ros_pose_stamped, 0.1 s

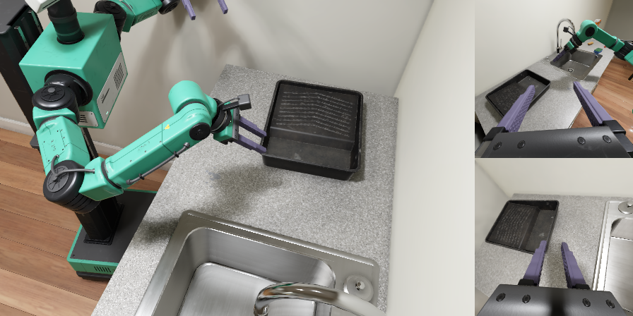R 564 -220 1109, 65 26 -71, 5 -95 -30, 30. L 400 100 1251, 45 -79 -41, -86 -51 4, 80. Camera 560 -836 1782, -5 64 -77, 100 9 1
right_pose: {position: {x: 0.5637, y: -0.2199, z: 1.1094}, orientation: {x: -0.925, y: 0.027, z: -0.346, w: 0.152}}
right_gripper: {position: 0.0301}
left_pose: {position: {x: 0.3998, y: 0.0998, z: 1.2510}, orientation: {x: 0.735, y: -0.406, z: 0.463, w: 0.283}}
left_gripper: {position: 0.0800}

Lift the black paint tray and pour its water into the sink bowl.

right_pose: {position: {x: 0.6055, y: -0.1871, z: 1.0741}, orientation: {x: -0.936, y: 0.066, z: -0.320, w: 0.130}}
left_pose: {position: {x: 0.3994, y: 0.1002, z: 1.2511}, orientation: {x: 0.735, y: -0.406, z: 0.464, w: 0.283}}
